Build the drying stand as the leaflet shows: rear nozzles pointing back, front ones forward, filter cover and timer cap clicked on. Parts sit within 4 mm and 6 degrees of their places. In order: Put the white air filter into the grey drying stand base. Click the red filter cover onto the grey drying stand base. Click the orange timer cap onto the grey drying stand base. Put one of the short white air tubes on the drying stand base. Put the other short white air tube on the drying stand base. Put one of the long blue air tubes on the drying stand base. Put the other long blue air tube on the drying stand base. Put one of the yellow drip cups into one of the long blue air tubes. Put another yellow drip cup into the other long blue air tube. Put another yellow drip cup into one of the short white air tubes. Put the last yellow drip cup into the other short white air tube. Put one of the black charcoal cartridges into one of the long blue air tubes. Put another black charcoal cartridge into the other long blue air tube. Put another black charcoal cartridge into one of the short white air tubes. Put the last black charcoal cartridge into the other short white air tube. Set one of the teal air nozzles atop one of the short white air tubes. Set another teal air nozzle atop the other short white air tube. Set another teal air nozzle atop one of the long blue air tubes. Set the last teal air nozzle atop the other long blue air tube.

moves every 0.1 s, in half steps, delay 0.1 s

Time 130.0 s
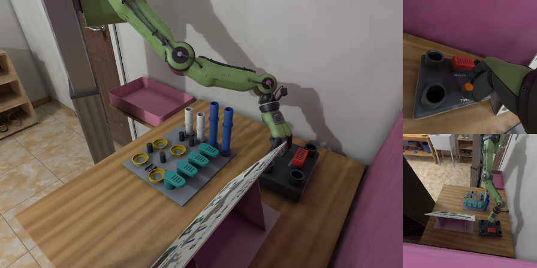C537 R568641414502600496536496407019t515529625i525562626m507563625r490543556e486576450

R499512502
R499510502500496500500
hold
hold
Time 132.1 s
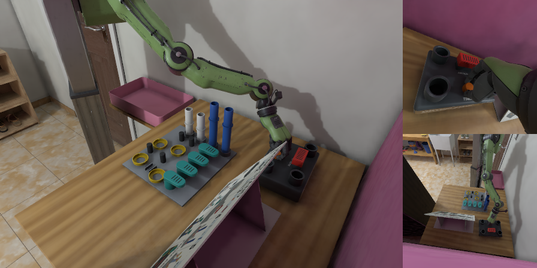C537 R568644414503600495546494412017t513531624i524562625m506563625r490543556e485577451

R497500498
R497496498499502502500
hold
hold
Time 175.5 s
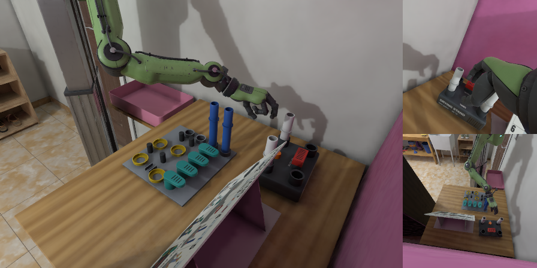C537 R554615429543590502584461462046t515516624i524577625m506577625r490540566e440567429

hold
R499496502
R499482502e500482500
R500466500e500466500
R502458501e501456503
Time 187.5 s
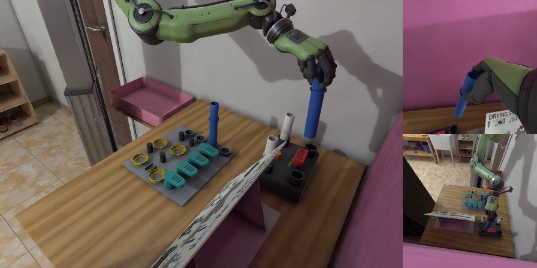C537 R573567392545588486539467414024t515525624i524565625m507563625r490543556e468544428

R502556501e499550502
R499552502e499548502
R499548502e500546500
R499546502e500546500
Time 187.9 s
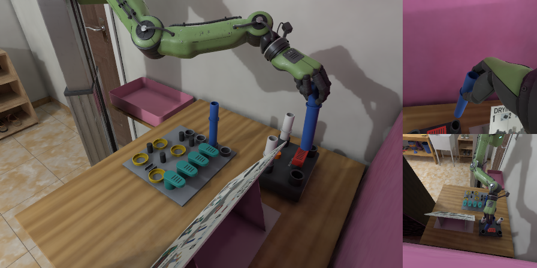C537 R574578392545588487540467414024t515525624i524565625m507563625r490543556e468554428

R500544500e502546501
R500546500e500546500
R500546500e500546500
R499542502e502546501
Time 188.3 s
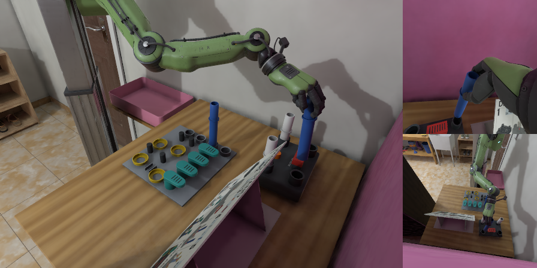C537 R574588392545588487539467414024t515525624i524565625m507563625r490543556e468564428

R499528502e503536499
Re503518499
hold
hold
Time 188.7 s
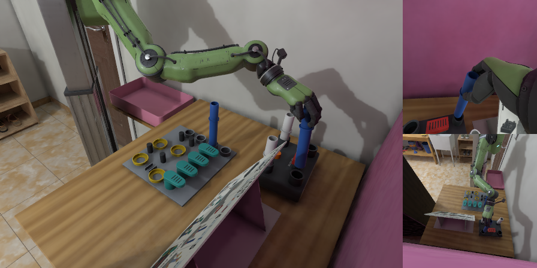C537 R574594392545588486539467414024t515525624i524565625m507563625r490543556e468571428

hold
hold
R501502498502502501500
R501500496
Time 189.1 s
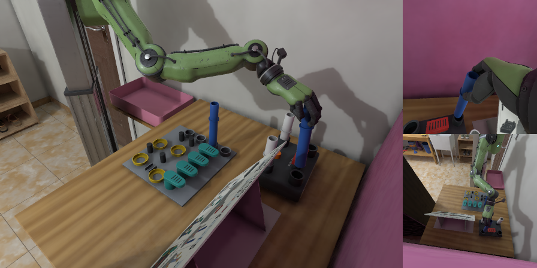C537 R574594392545588486539467414024t515525624i524565625m507563625r490543556e468571427

R504498493502504501500
R505498491504504501500
R505498491504506501500
R503500491504506501500
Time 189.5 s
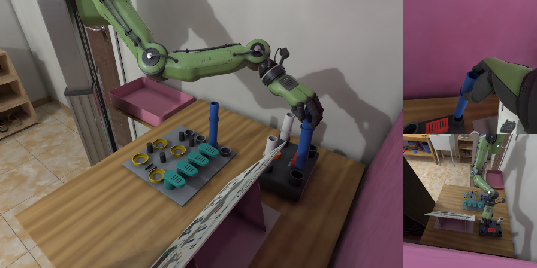C537 R574594390544589487537469413024t515525624i524565625m507563625r490543556e470570428

R503498492503506503500
R503500492503504503500
R502500494503504503500t504525492m499489496
R500502494503504503500
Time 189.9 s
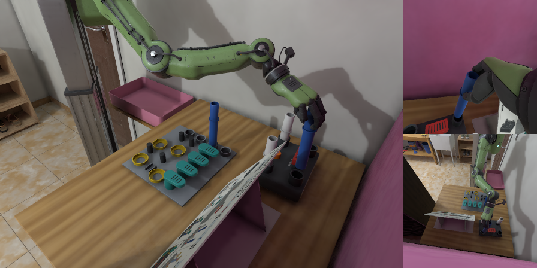C537 R575594389542590488535472411024t515525624i524565625m507563625r490543556e473569430

R500500494503504503500
R501502492505504504500
R503504492505504504500
R502504494503504503500
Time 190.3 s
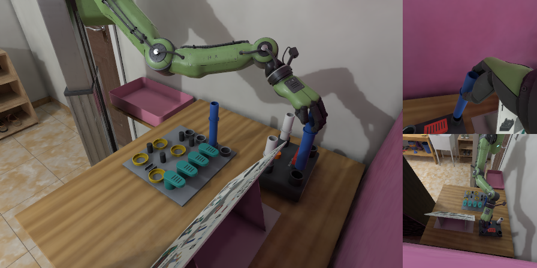C537 R575595387539591490533475409024t516525624i524565625m506563625r490543556e476567431

R500508494504502501500
R500510494502502501500
R498512495502502501500
R499512497
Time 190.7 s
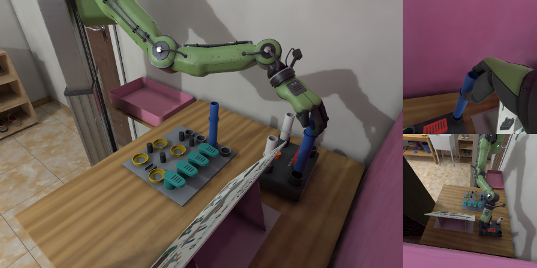C537 R576596386538592491531478408024t516525624i524565625m506563625r490543556e478566432

R498512499
R500508500500500500500
R500504500
Rt502525492
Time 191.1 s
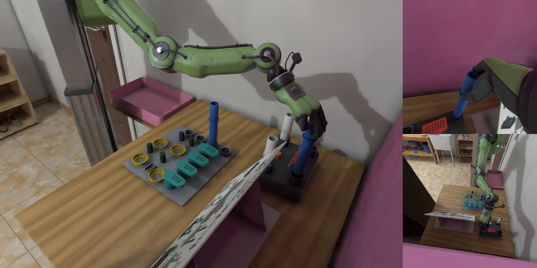C537 R575599385538592492531479407024t516525624i524565625m506563625r490543556e478566432

hold
hold
R500502500497498501500
R500506500497496503500
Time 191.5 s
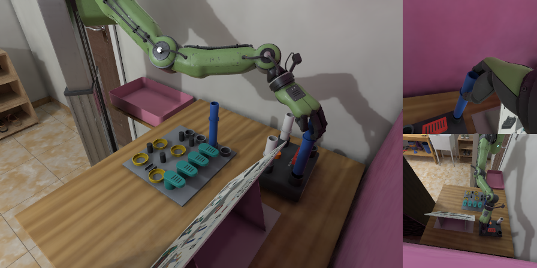C537 R575599385538592492531479407024t515525624i524565625m506563625r490543556e478566432

R500510500497496501500
R501512503
R499512502500498500500
R500510500
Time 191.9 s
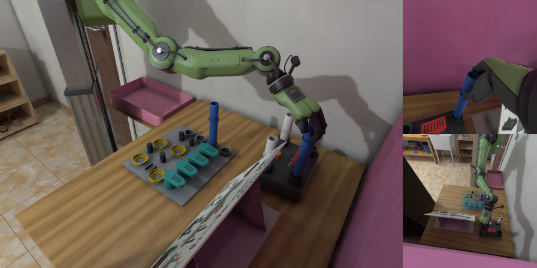C537 R576601385537592491534478408024t515525624i524565625m506563625r490543556e477567433

R500506500
hold
hold
hold
R500508500500498500500
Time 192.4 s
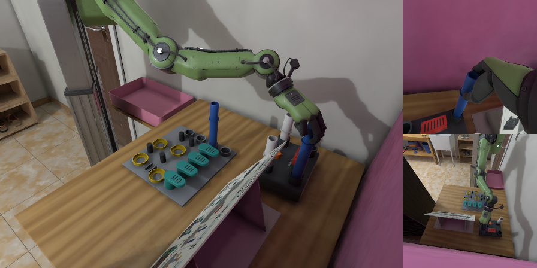C537 R576603385537593492534478409024t515525624i524565625m506563625r490543556e477567433

R500520500
R499528502500496500500
R499526502500496500500
R500520500
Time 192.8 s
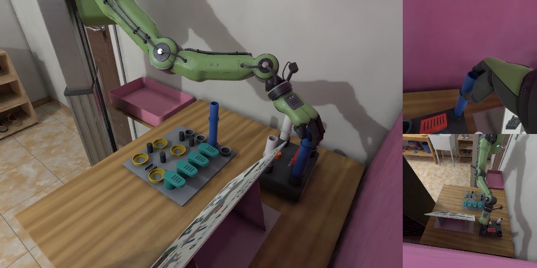C537 R576606385537593492536478409024t515525624i524565625m506563625r490543556e477568433

R500512500500498500500
R499506502
hold
hold
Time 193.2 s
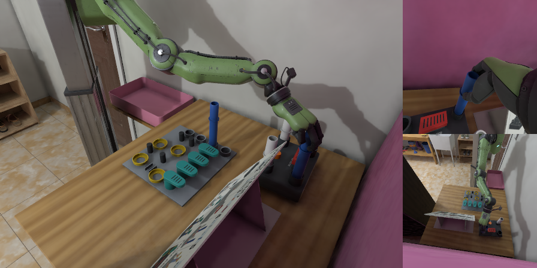C537 R576609385537593493537478410024t515525624i524565625m506563625r490543556e477568434

R500500500t501525492
Rt501519494i499492498m500492497
Rt500507498i499497499m500497499
Rt501499500i500501500m500501500
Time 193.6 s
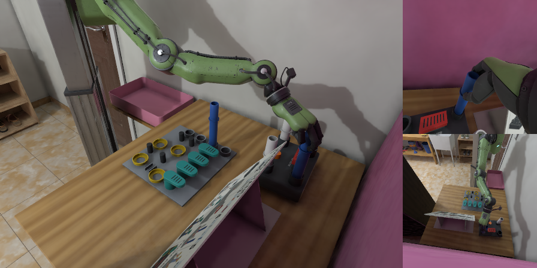C537 R576609385537593493537478410024t515525624i524565625m506563625r490543556e477568434

Rt501498500i500502500m500502500
Rt501497500i500503500m500503500
Rt500496500i500504500m500504500
Rt500492500i500509500m500511500r500498504
Rt500495500r500499505
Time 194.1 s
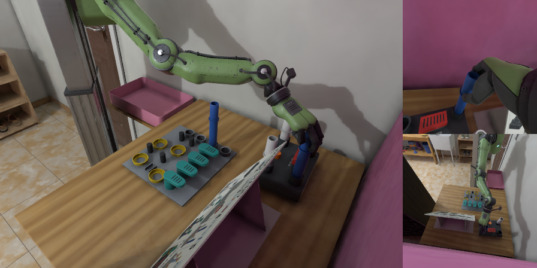C537 R576609385537593493537478410031t515521624i524568625m506567625r490543556e477568434

Rr500499506
Rr500499506
R500498500r500499505
R500488500t500501500
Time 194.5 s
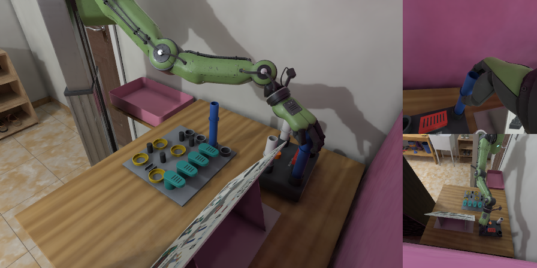C537 R576609385537593493537478410045t515516624i524576625m506577625r490541562e477568434

R500474500500502500500
R499456502500506500500
R499442502500508500500
R500432500500506500500
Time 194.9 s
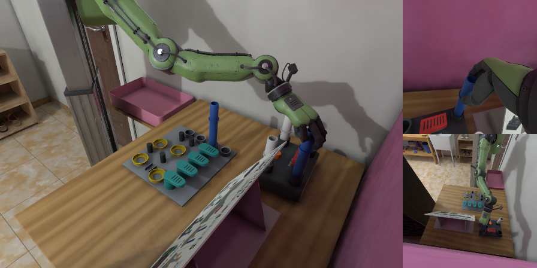C537 R576605385537593492535478409044t515517624i524576625m506577625r490541565e477567433

R500432500498506499500
R504446501496502494500
R508462503494496487500
R511472504490490480500
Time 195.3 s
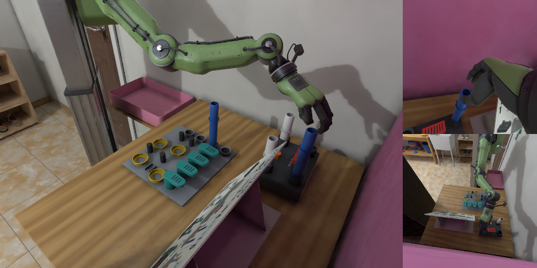C537 R576591385538592490532476408044t515517624i524576625m506577625r490541565e478565431

R513474506490486475500
R513478511490484473500
R513480513490482473500
R511484517490480475500
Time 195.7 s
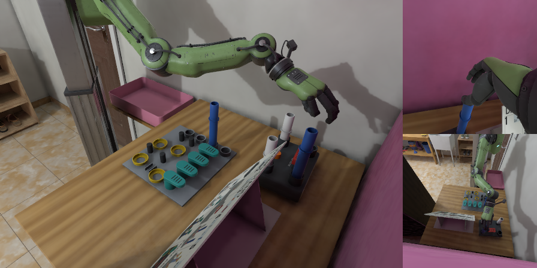C537 R579586386553584487535465413044t515517624i524576625m506577625r490541565e472567428

R509488522491476476500
R506490525493474477500
R501494528495474477500
R496496530496472480500
